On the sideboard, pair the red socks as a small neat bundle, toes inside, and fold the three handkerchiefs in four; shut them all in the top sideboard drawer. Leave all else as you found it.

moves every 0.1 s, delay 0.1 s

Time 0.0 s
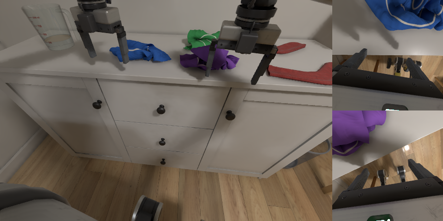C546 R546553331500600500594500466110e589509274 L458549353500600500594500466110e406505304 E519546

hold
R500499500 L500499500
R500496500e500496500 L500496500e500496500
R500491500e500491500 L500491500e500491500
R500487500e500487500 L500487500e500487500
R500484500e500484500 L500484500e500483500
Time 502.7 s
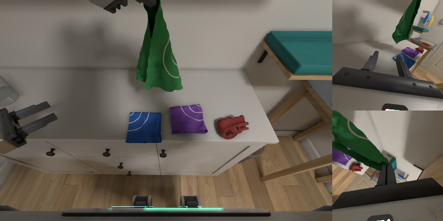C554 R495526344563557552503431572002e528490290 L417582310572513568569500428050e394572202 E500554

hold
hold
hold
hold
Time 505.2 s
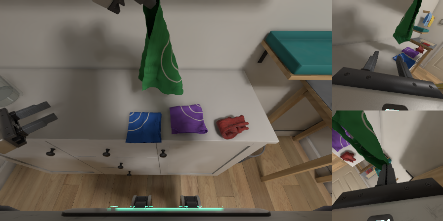C554 R494527343563557552477449583002e527490290 L417582310572513568569500428050e394572202 E500554

R500500498491492493500
R500500498491492492500
R500499499492492493500
R499500499492492493500
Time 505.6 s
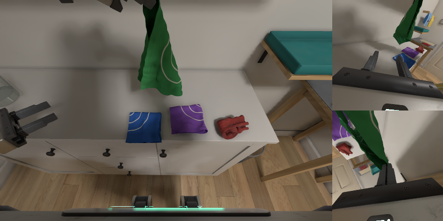C554 R494526342563557552463464585002e527490290 L417582310572513568569500428050e394572202 E500554

R499500498491492493500
R499500498491493492500
R499500498492493493500
R499500499492492493500
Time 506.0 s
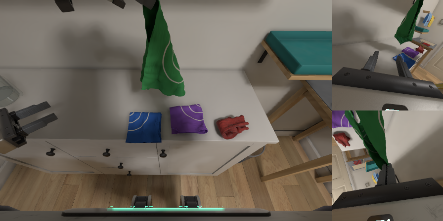C554 R494526341564557552450479584002e527490290 L417582310572513568569500428050e394572202 E500554

R500500499491492493500
R500500498491492493500e499497498
R499500498492493493500
hold
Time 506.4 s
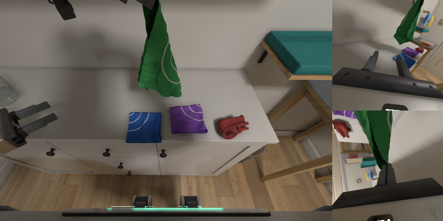C554 R494527341563557552439496579002e527489289 L417582310572513568569500428050e394572202 E500554

R500500500498498499500
hold
R501500500500500500500
hold
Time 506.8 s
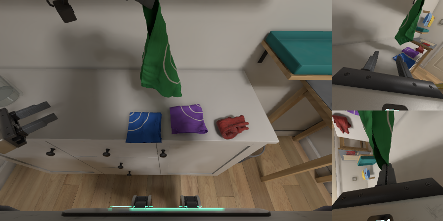C554 R494526340563557552436501577002e527489289 L417582310572513568569500428050e394572202 E500554

hold
hold
hold
hold
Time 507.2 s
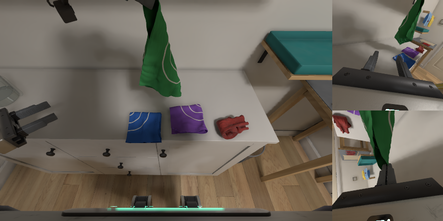C554 R494526340563557552436501577002e527489289 L417582310572513568569500428050e394572202 E500554

hold
hold
hold
hold
